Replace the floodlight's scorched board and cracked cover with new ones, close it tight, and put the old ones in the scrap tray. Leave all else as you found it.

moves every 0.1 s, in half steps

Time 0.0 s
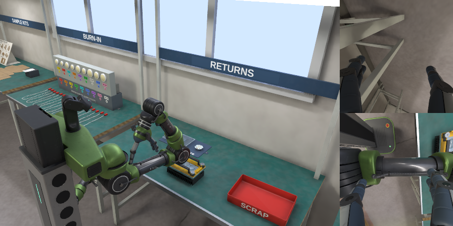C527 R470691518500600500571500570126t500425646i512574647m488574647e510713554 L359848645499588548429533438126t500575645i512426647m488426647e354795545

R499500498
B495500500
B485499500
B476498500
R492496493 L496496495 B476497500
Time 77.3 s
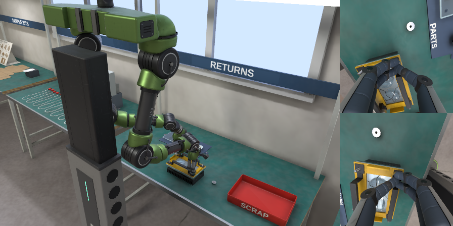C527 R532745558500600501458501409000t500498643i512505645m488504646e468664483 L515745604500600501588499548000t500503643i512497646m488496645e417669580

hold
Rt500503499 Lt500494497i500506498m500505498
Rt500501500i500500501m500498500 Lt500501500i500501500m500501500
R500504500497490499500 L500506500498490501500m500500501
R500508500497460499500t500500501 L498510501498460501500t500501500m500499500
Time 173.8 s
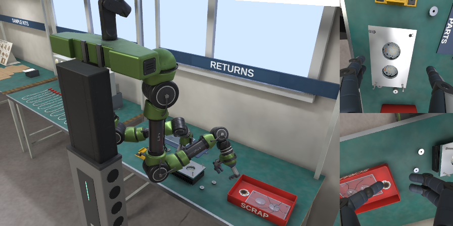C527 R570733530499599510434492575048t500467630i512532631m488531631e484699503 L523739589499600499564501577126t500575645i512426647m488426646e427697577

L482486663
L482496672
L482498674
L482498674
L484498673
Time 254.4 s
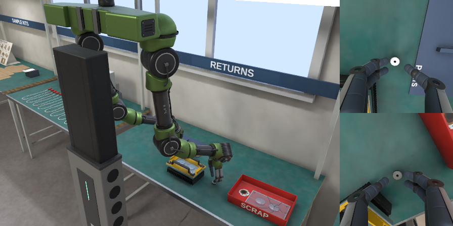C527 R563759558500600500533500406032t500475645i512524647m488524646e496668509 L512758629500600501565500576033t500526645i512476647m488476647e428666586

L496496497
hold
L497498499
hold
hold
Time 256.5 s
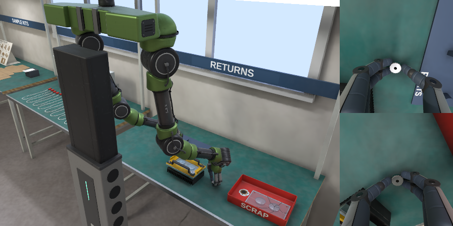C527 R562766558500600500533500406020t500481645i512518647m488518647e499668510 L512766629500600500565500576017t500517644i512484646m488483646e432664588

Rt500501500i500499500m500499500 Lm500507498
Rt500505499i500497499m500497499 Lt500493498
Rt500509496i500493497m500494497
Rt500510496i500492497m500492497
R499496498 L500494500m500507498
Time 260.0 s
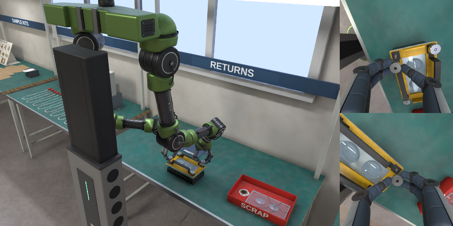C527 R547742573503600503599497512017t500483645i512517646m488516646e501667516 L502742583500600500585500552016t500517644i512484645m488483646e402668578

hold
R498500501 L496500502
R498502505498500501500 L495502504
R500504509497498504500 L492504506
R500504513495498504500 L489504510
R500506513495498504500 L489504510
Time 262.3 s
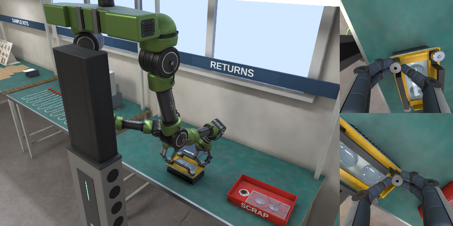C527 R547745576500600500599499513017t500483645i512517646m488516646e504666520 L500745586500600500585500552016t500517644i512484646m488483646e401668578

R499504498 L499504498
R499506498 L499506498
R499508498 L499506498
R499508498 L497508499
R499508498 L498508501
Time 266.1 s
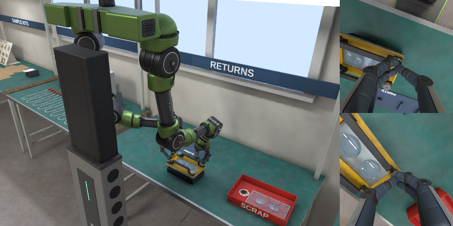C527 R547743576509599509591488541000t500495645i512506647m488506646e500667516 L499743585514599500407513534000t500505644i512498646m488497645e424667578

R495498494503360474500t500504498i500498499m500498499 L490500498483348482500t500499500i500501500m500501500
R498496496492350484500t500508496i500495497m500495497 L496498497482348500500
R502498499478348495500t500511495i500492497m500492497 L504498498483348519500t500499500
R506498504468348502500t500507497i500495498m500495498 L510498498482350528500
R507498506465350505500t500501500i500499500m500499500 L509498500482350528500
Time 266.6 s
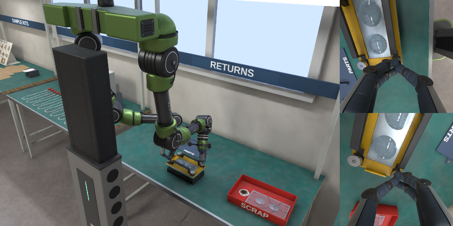C527 R547743575505599509508490599000t500498644i512505646m488505646e498668517 L499742585507600503426508433000t500506645i512497646m488496646e424667580

R504498505471350505500 L505498497486350518500
R501496502481348502500 L501498497491346509500
R496496497491346500500 L496498495496346502500
R496496497496346497500 L496496497500344500500
R496500497499344498500 L496500497499344498500
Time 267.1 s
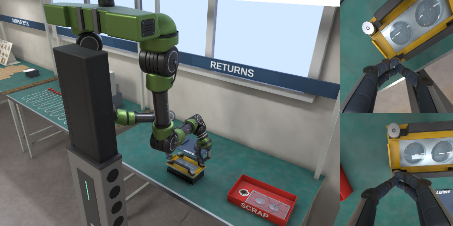C527 R548742576499600500415499553000t500497645i512505646m488506646e494668513 L500742585499600501526501403000t500506645i512497646m488496646e416668580

R500506500501344497500 L500504500501344497500
R501510502502352499500 L501510502501352497500
R501512502502364499500 L502512504501364497500
R499512503504380498500 L501512502503380496500
R500512500504442498500 L500512500503442496500
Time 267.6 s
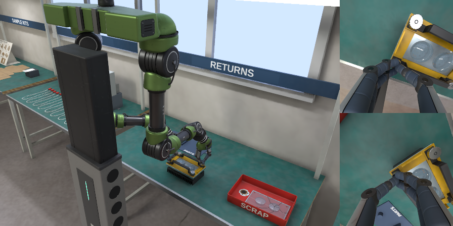C527 R548744576500600499409499458000t500497645i512506646m488506646e486668500 L500744585499600500595501469000t500505645i512497646m488496646e402668577

R499514498504516498500t500502499i500498499 L499514498503516496500t500496499i500504499m500503499
R499516498502580499500t500506497i500494498m500495498 L497518499502580499500t500496498i500504498m500504498
R499518498501620502500t500509496i500492497m500493497 L496520497500620500500t500495498
R500520496501642502500i500493497 L496522497501642502500t500494497i500505498m500505498
R500520496501654502500t500508496 L495520498498654501500i500506498m500505498
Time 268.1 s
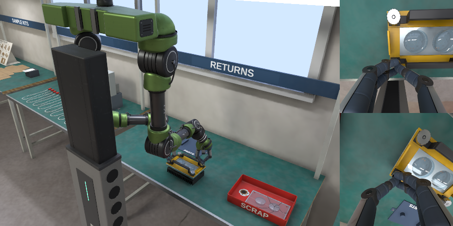C527 R548744576500600501402500517000t500498644i512504645m488505645e489668505 L500744585500600501560501420000t500505644i512497646m488497645e407668578

R497520495500660500500 L496520500499658503500t500496499i500505499m500503499
R496520495498660501500 L496520500499660503500
R496518495501660502500 L494520501501660502500
R495518494510658502500 L494520501504658498500
R492518493520654500500 L492520502507656492500
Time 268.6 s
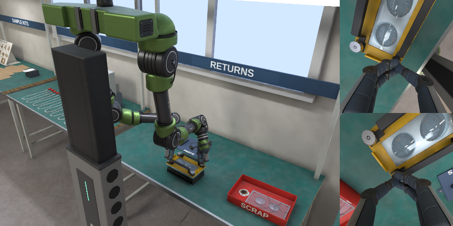C527 R548745576502600504472497596000t500497643i512503645m488504645e498667519 L499744585503600502456503410000t500505644i512497646m488497645e424667582

R492520493530654497500 L490520502514654482500
R490520494532652498500 L488522503519654474500
R489520496527654505500 L491522504518656478500
R492518502517656512500 L494522505518656491500t500497499
R496518506502656523500 L501520506517656512500t500498500i500504499
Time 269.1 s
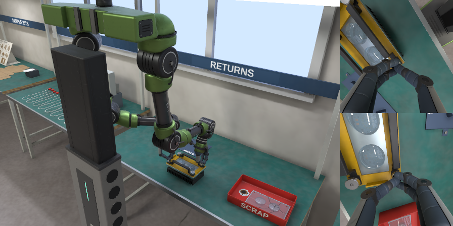C527 R547745575514598515570480568000t500499643i512504645m488505645e498668515 L498744585520598502402520498000t500504643i512497646m488496646e422667579

R500516509491654533500 L505520506515654526500m500503499
R502516510488652536500 L507520506514654533500t500497500
R504516509490652531500 L507520506513654532500
R501518506495654522500 L504520505512656521500t500495498i500504498m500504498
R500518504500658513500 L504520505510656511500
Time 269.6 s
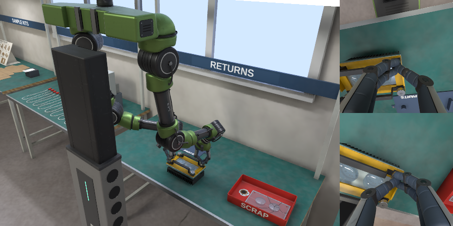C527 R547745576503600500595497470000t500499643i512503645m488504645e501667516 L499744586501600499451502587000t500505644i512498645m488497645e426666577

R500518504502658508500 L502520504504658505500t500493497i500505498m500505498
R500518504502660504500 L502520504503658501500
R502518504502658504500 L502520504501660502500t500492497i500507498m500506498
R501516502504656503500 L501518502502656499500t500496499i500504499m500503499
R503512501504642503500 L503514501503644501500t500497500i500503500m500502500
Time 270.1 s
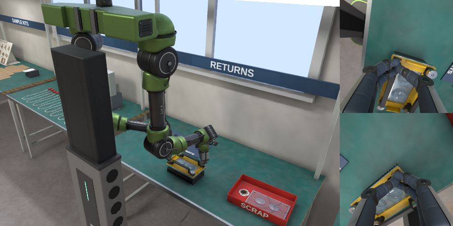C527 R547745576501600499515499401000t500499643i512503645m488505645e489669505 L500745586500600499556501583000t500505643i512498645m488498645e409668577

R503508501503630501500 L503508501502630499500
R501502502503592501500 L503504501502592499500
R501498502503522501500 L501500502502522499500
R498492501503452501500 L499494503502452499500t500497499i500504499
R497492499501400502500 L499494503501400502500t500497499i500504499
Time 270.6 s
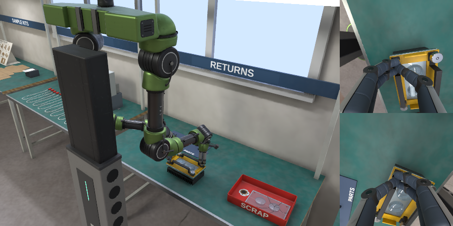C527 R547744577500600499486499401000t500498643i512504645m488505645e484668500 L500744586500600500577501563000t500505644i512498646m488497646e402669578

R496492500501370502500 L497494504502370499500i500503499
R496496500501354502500 L498496501502354499500t500496498i500504498m500504498
R496496500501346502500 L496498500504346498500t500495498
R497498499501344502500 L496498500503344501500t500494497m500505498
R497498499501342502500 L496498500503344501500t500493497i500505497m500505498
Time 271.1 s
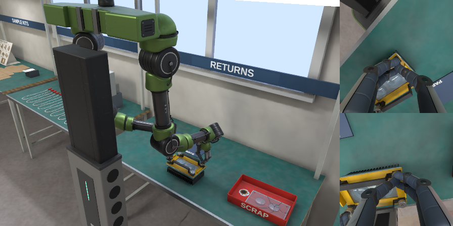C527 R547744576501600500578499438000t500498643i512504645m488504645e495668510 L500744586501600500485501599000t500504644i512498646m488497646e416668577

R496498497501344497500t500501500i500499500m500499500 L495498498498346496500t500492496i500506497m500506497
R493498494502346490500t500500501i500500501m500500501 L493498499495348489500i500507497m500506497
R492498493504378489500t500499500 L491498500494378487500t500499499i500502499m500501499
R491498495503426492500 L491498500496424491500t500500501i500501500m500501500
R493498499501468497500m500499499 Lt500501500i500500499m500500501
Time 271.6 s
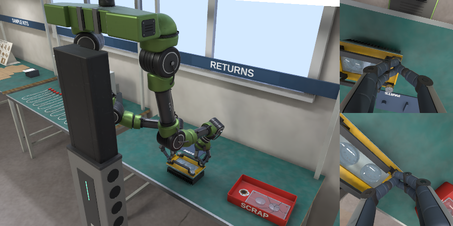C527 R547743576505600505598494519000t500496644i512505646m488505647e501667517 L499743586508600500415507552000t500505645i512497646m488497646e425667577

Rt500501500i500499499 Lt500499500m500501500
Lt500499499i500501499
Rt500502500 Li500501500m500501499
hold
R499500498 Lt500498500i500502500
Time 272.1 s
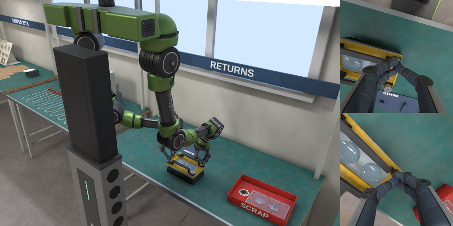C527 R547743576505600505598494521000t500497645i512505646m488506646e501667517 L499743586508600500414507551000t500505644i512497646m488497646e426666577

R496500497505472491500 L495500498497472493500
R495502494509426478500 L492502497492426479500
R495502494509382472500 L489502496487382477500t500499499
R497500493503358474500 L491500495485358483500i500501499
R498498496491350485500 L498498496483350501500
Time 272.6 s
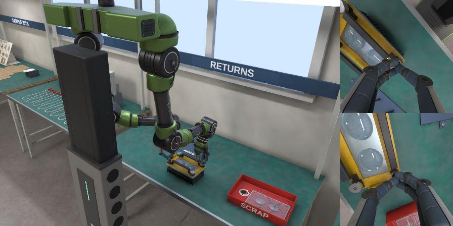C527 R547744575513598515564480574000t500497645i512505646m488506646e497668515 L498744585519598502402519489000t500505644i512497646m488496646e421667579

R503498501476348496500 L504498498483350519500i500502499
R506498504468350502500 L508498498481350529500t500498500
R507498506465350505500 L508498498483350526500
R504498505471350505500t500500499 L504498498486348518500
R501496502481348502500 L499498498493346508500
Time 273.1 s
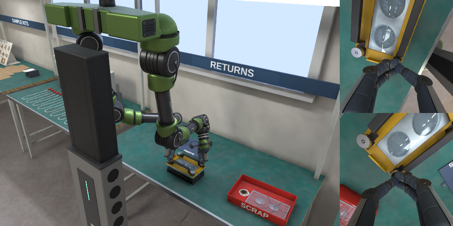C527 R548744576500600502464498593000t500497644i512505646m488506646e498667519 L500744585501600501463502407000t500505645i512497646m488496646e425667582

R496496497491346500500 L496498497496346502500t500499499
R496496497496344497500t500501500 L496498497498344501500i500501499
R496498497499344498500 L499498498499344498500
R500500500501344497500 L500500500499344498500i500502499
R501504502502352499500 L501504502501352497500
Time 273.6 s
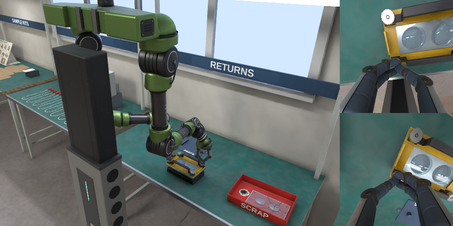C527 R548744576499600499400499509000t500497644i512505646m488505646e490669506 L500744585499600500567501426000t500505644i512497646m488496646e409668578

R501508502502366499500 L501508502501366497500
R499510503504386498500 L500510500503386496500
R500510500504450498500 L499512498501450497500
R499514498504522498500t500504499i500496499m500497499 L499514498501522497500t500496499i500504499m500504499
R499516498503584501500t500508496i500493497m500494497 L496518497500584500500m500504499
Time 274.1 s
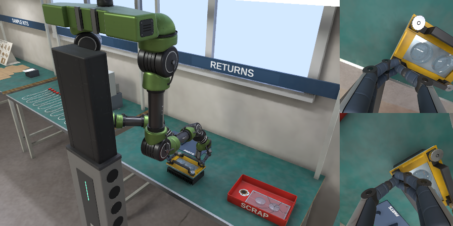C527 R548744576501600500406501465000t500497644i512504646m488505646e486668500 L500744585500600500593500462000t500505644i512497646m488497646e401668577

R499518498501624502500i500493497m500493497 L496520497501624502500i500505499
R500520496501644502500t500507497i500495498m500494498 L496522497501644502500i500504499
R498518496500656500500t500507497i500495498 L495522498500656500500t500497499
R497518495498658501500m500494498 L495522498498660501500
R496518495499660503500 L495522498498660501500
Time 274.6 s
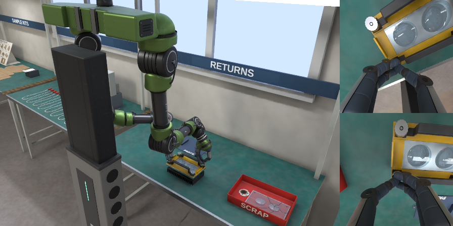C527 R548745576501600501420500560000t500498643i512503645m488504645e493668511 L500744585501600501518501402000t500505644i512497646m488497646e414668580

R496518495502660504500 L494520501499660503500
R495520494512658501500t500508497m500495498 L493520499504658498500
R492520493520654500500t500504500i500499500m500498500 L491520500509656491500
R489520492530652497500t500503500 L489522501515654480500
R490520494532652498500t500503499i500498500 L487522501517654474500
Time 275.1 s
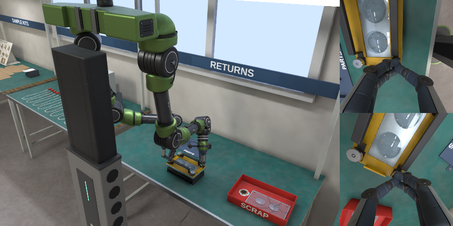C527 R547745575507599512516487598000t500498643i512504645m488505646e499667519 L499744585511599504421511439000t500505644i512497646m488497646e426666581

R490520498526656503500t500504499m500496499 L488522503517654481500
R492520502515656513500t500504498i500496499m500495498 L494522505517656494500
R496518506499656525500t500505498i500495499 L499520507515656513500
R500518509489654534500t500506498i500494498m500494498 L505520506515654528500
R502518510488652536500m500493498 L507520506514652533500
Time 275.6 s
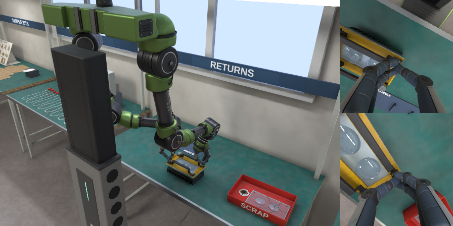C527 R547745576510599506595489530000t500499643i512503645m488505645e500667517 L499744585512599499410512542000t500504644i512497645m488497646e424667578

R503518507492652530500t500507497 L506520504514652531500t500496499m500504498
R501518506497654521500 L504520505509656520500t500495498i500505498m500505498
R501518506499658512500 L502520504507658510500
R500518504501660506500 L500520504504658505500t500497499i500504499m500502499
R500518504502660504500 L500520504503658501500
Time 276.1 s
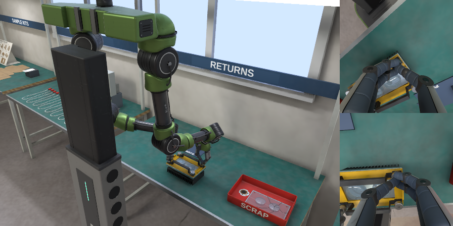C527 R547745576502600499571498429000t500498643i512503645m488505645e497668512 L500745585501600499496501600000t500505643i512498645m488498645e419668576

R502518504504658503500 L500520504503658501500
R501518502504654503500 L502518504503656501500
R503512501504640503500 L501514502503642501500
R503508501503628501500 L501510502502628499500
R501504502503586501500 L501504502502586499500m500502500
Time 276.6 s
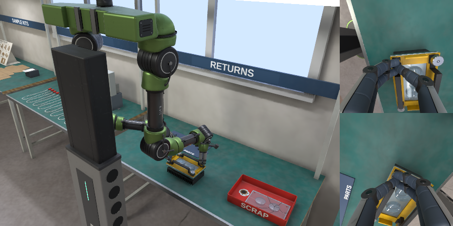C527 R547745577501600499478499402000t500498643i512503645m488504645e485668501 L500745585500600499582501557000t500505643i512498645m488498645e403669578

R501498502503514501500 L501498502502514499500
R498494501503446501500 L499494503503446501500t500496499i500503499
R498492501501396502500 L499494503501396502500m500503499
R496492500501368502500 L499494503500368500500t500494498i500504498m500504498
R496494500501352502500 L499496503502352499500i500505498m500505498
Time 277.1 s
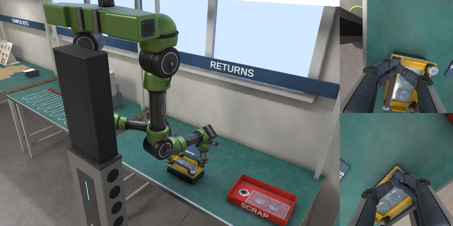C527 R547744576501600499525499403000t500498644i512504646m488504646e487669503 L500744586500600499547501588000t500504644i512498646m488497646e406669578

R496498500501346502500 L496498502502346499500t500493497
R497498499501344502500 L496498500503344501500i500506497m500506497
R496498497501344502500t500506497m500495497 L495498498503344501500
R496498495501344497500t500500501i500499500m500499500 L495498498498344496500t500494497
R493500494502346490500t500499500i500501500m500501500 L490498498495346489500t500499500i500501500m500501500
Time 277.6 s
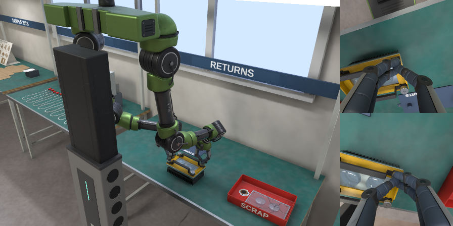C527 R547744576502600501598498479000t500497644i512504646m488505646e500668515 L500744586503600500442502581000t500504644i512498646m488498646e423667576

R492500493506348480500 L488500499490350478500t500501500i500501500m500499500
R489500492510350469500t500499500 L486500498486350471500i500500499
R489498492510350469500t500500499 L488500497485350474500i500500499
R494498492501348475500t500501500m500499500 L491500495484348485500i500501500m500501500
R499498498487348486500 L500500496482348504500t500499500i500501500
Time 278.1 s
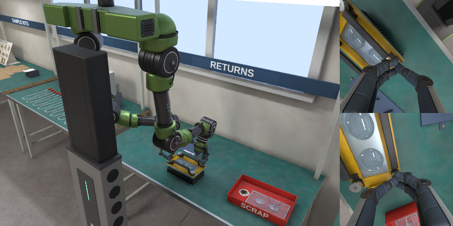C527 R546744575513598515563480575000t500497644i512505646m488505646e497668514 L498744585519598503403519487000t500505644i512497646m488496646e421667579

R505500502474348497500t500501500 L505500497482348522500
R507500506467350505500 L511498499480350527500
R507498506466350507500 L509498500483350526500
R504498503473350504500 L504498498488350517500
R500498500485348501500 L498498496493348508500m500502499
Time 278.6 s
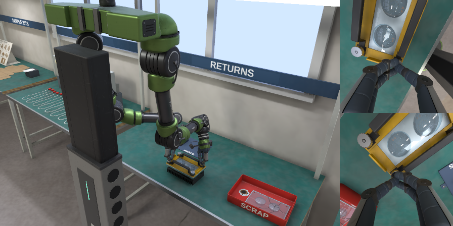C527 R548744576500600502462498593000t500497644i512505646m488505646e498667519 L500744585501600501465501406000t500505645i512497646m488496646e425667582

R496498497493346499500 L496498495496346502500i500502499
R496496497496346497500t500500499 L496498495499346498500
R499498498498380496500t500500499 L499498498499380498500
R502498499501428497500t500500499 L500498500499428498500
Rt500500501 L501500502499470498500
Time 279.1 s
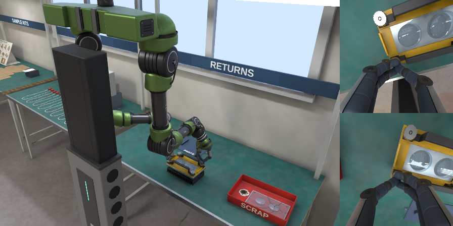C527 R548744576500600500405500532000t500497643i512505646m488505646e491669508 L500743585500600500548500412000t500505645i512497646m488497646e411668579

hold
Rt500501500
R497500499500500500500
hold
hold
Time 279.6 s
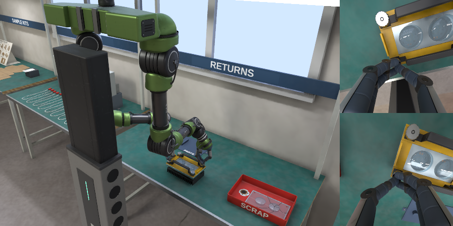C527 R548744576500600500405500531000t500497644i512505646m488505646e491669507 L500744585500600500549500413000t500505645i512497646m488497646e410668579

R496498500500450500500 L499500498502452499500
R496500502500404500500 L499500498503404501500
R496504500500374500500 L499504498500374500500
R496506500502374499500 L499506498501374497500
R498510501503406496500 L499510498501408497500t500498499
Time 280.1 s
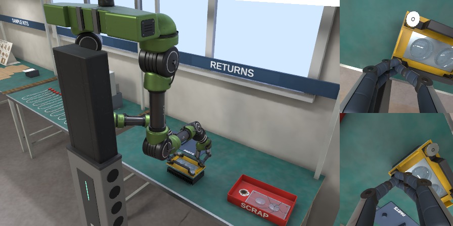C527 R547745576499600499406499465000t500497644i512505646m488505646e487668501 L500744585499600500592501462000t500505644i512497646m488497646e402668577

R500512500503478496500 L501512497501478497500
R502514499502548499500 L499516498499548498500t500496498i500504498m500504498
R501516497500602500500i500499500 L499518498498602501500t500492496i500507497m500507497
R501518497499632503500t500503499i500498499m500498499 L498520496499632503500t500492496m500507497
R500518496498650501500t500507497i500495498m500495498 L498520496498650501500
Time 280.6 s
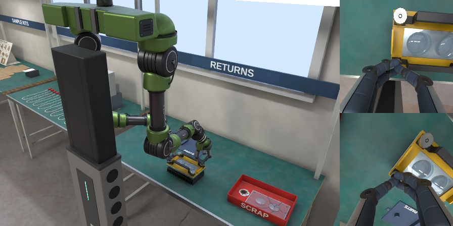C527 R547745576500600501400500507000t500497644i512504645m488505645e488668503 L500745585500600502568502427000t500504643i512497645m488498645e405668578

R500518496498658501500t500509497i500494498m500494498 L498518496498656501500
R499518494497660499500 L498518496496660502500
R499518494498660501500t500508497 L496518497497660504500
R497518493504658500500t500505498i500497499m500497499 L496518495500658500500
R493518490513654500500t500504500i500498500m500498500 L494518496503656496500
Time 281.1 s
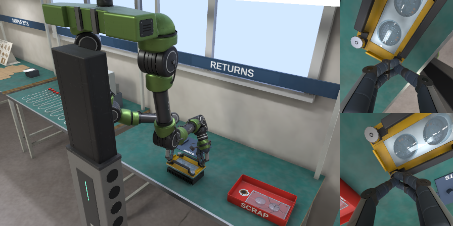C527 R547745576501600503462497593000t500497643i512503645m488504645e497667518 L499745585502600503465503406000t500503643i512497645m488498645e422667582

R490518489523652498500 L491518495509654487500
R488520488531652496500 L488520497514654478500
R487520491529654500500t500503499 L488520497516654477500
R489520494521654508500 L488520499517656485500
R491520500507654519500 L494518501515656504500
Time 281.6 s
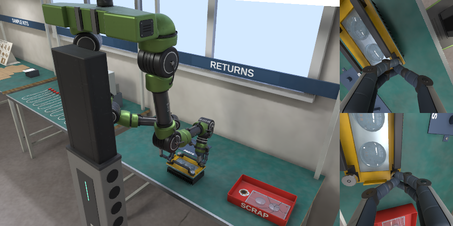C527 R547745575514598516563479575000t500499643i512505646m488506646e497668515 L499745585520598503403520488000t500503643i512497645m488498645e422667579

R494518505494654529500 L499518503513654523500
R497518508488652535500m500496499 L503518501514652533500
R499518507488652535500i500496499m500495499 L503518501513652536500t500494498i500508498m500505498
R498518505493652528500t500503499 L501518502511654528500t500498500i500504500m500502499
R495518504498654519500t500504498i500495498m500494498 L499518503509656518500m500502500
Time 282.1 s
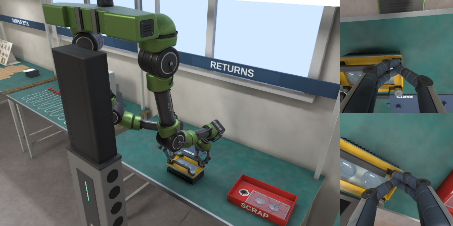C527 R547745576504600501598497479000t500499644i512504645m488506645e501667517 L500745585503600500442502582000t500504643i512498645m488498645e426666577

R495518504501656511500t500505497 L497518504504656509500
R495518504501658506500t500506497i500495498m500493498 L497518504502658504500
R495518504502658504500t500507497i500494498 L498518505501658502500
R497518504502658504500 L498518505501658502500t500496499m500502499
R497514504502648504500 L500516504501648502500t500495499m500503499
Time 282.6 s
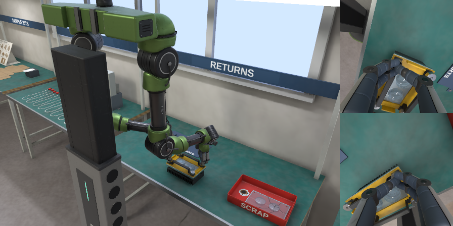C527 R547745576501600499525499403000t500499643i512504645m488506645e490669506 L500745585500600500548500588000t500504643i512498645m488498645e410668577

R497510504502636504500 L499512503501636502500t500495498i500504499m500504499
R499506503503618501500 L501506502500618500500t500494497i500505498
R497500504503558501500 L502502504500558500500t500493497i500506498m500505498
R497496504503484501500 L500496504502484499500m500505498
R496492502500422500500 L499492503500422500500
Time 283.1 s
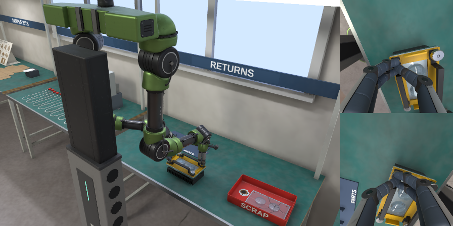C527 R547745577500600500479500402000t500499644i512504646m488505646e484668500 L500745586500600500582500557000t500503644i512498646m488498646e401669578

R496492500500382500500 L496492502500382500500i500506497m500506497
R496494500500360500500 L498494501502360499500
R496496500501348502500 L496498500502348499500
R497498499501344502500 L497498499502344499500
R496498497501342502500 L497498499503342501500
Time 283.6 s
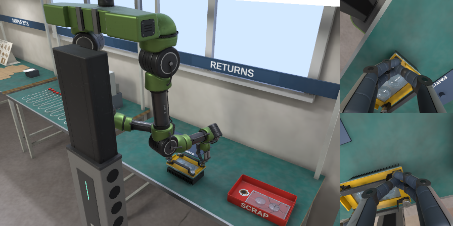C527 R547744577501600500571499429000t500499644i512504646m488505646e493669509 L500744586501600500496501600000t500503644i512498646m488498645e414668577

R496498497500344500500t500501500i500499500m500499500 L496498500500344500500t500496498i500504498m500503498
R496498495501344493500t500499500i500501500m500501500 L493500499495346494500t500500501i500501500m500501500
R494500492504348485500t500499500 L490500498491348485500t500501500i500499500m500499500
R491500491508350474500t500499500 L488500497488350475500i500500499
R489500492510350469500m500499500 L485500496486350471500i500500499
